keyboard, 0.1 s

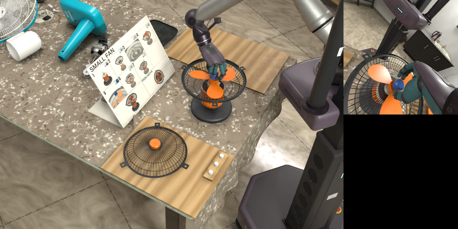R 167 1183 1313, 0 100 0, 66 0 -75, 39, tips 15 20 125, 24 74 126, 6 74 125, -10 40 66, -21 39 59. Base. Camera 1391, 0 74 68, 100 1 0

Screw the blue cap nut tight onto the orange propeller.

> d1 q10 x1
